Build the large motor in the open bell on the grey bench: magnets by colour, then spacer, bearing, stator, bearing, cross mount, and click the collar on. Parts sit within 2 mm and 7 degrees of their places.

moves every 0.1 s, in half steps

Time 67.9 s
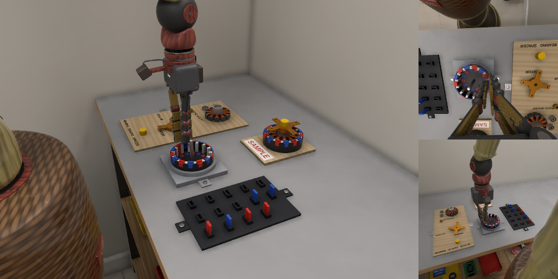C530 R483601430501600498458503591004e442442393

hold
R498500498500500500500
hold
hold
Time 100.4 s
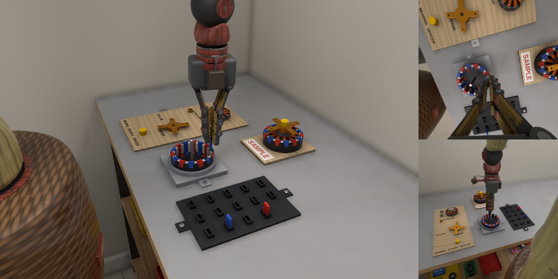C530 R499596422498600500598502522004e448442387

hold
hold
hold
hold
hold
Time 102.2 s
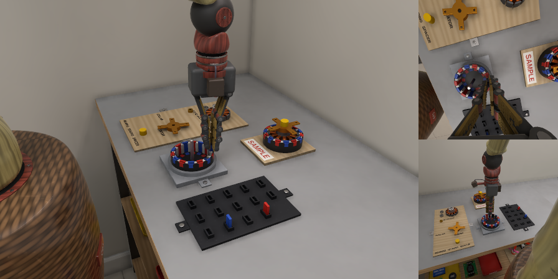C530 R498600422498600500598502522004e450444389

R498508498500500500508
hold
hold
hold
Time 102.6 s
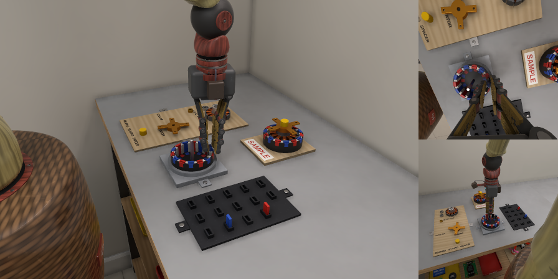C530 R498602422498600499598502522014e451445389

hold
R500494498
R500484498
R502476498
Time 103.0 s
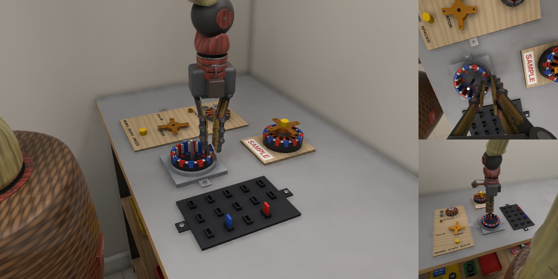C530 R499600422498600500598502522014e450445389

R506478500502500498500
R512488502502500496500
R512500502
R508512500
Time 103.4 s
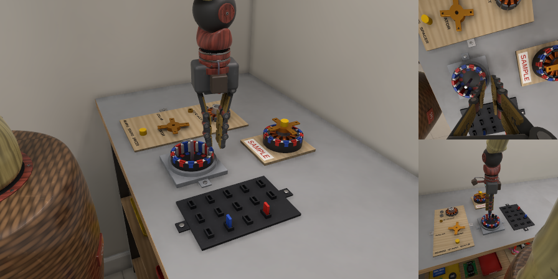C530 R501598423500600500598500522014e449444388

R500520498
R496524496
R496518496
hold
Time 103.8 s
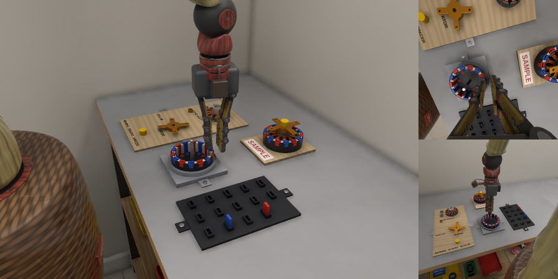C530 R501601423500600500598500522014e451445389

hold
hold
R500496496
R504482490
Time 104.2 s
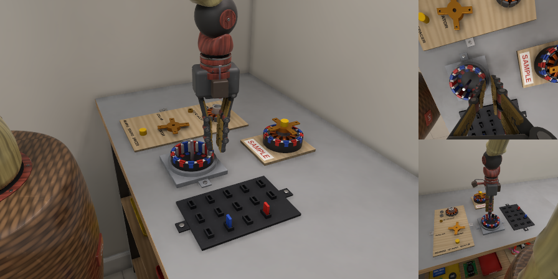C530 R501601423500600500598500522014e451445389

R513476468500496498500
R524480441500492498500
R539490415500490500500
R552496398500488500500
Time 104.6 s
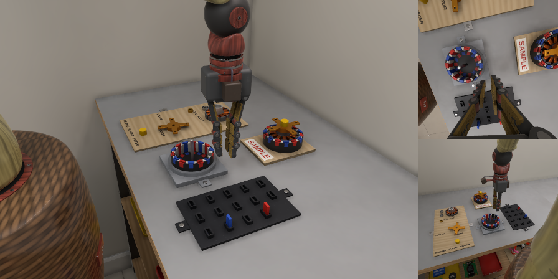C530 R508598410500600500596500527014e452443383

R558496390500486500500
R556498388498484498500
R554496390498484498500
R550498394498486498500
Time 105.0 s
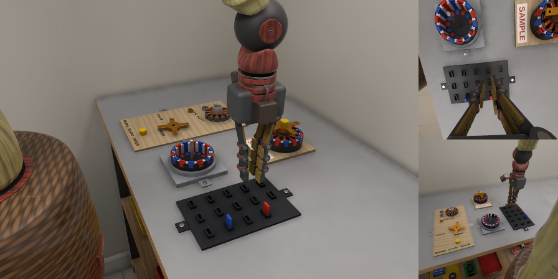C530 R518598390500600501593500536014e458444372

R541500414498490500500
R530508439498492500500
R515518469
R506522488
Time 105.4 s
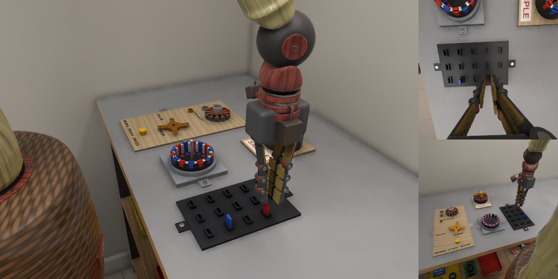C530 R525601376500600501591500541014e463447367

R498516498
hold
hold
hold
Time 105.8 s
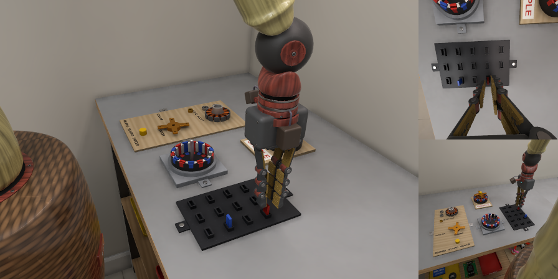C530 R525603376500600500591500541014e464448367

R498508500
R498516500
R498516500
R500506498500500498486
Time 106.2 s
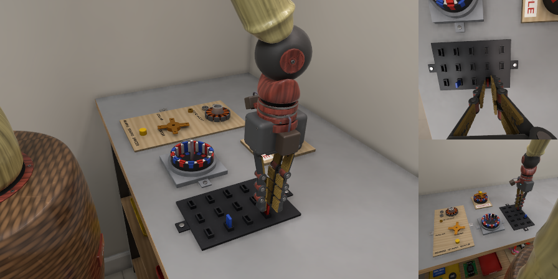C530 R525606377500600500591500541014e466449367

hold
hold
hold
hold
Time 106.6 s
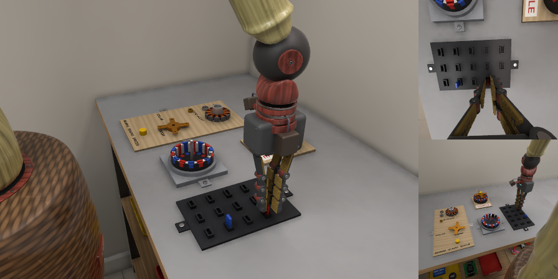C530 R525606377501600500591499541008e466449367

hold
hold
hold
hold
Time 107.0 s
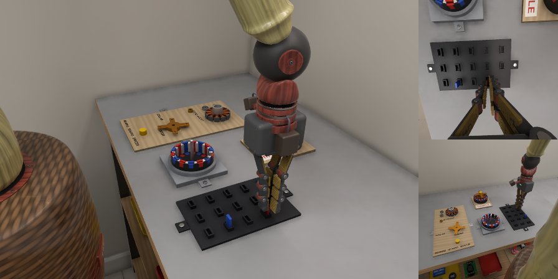C530 R525606377501600500591499541004e466449367

hold
R498494498
R496478500
R492458506500504500500
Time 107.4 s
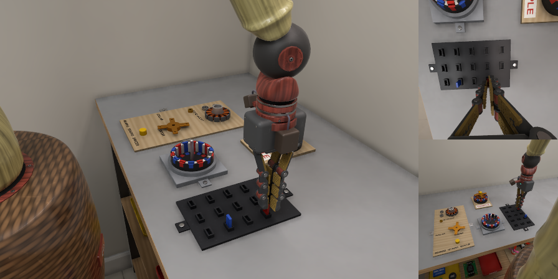C530 R525603377501600500591499541004e465449367

R475438533500516502500
R454434564500530502500
R437454592500542502500
R426482609502552502500
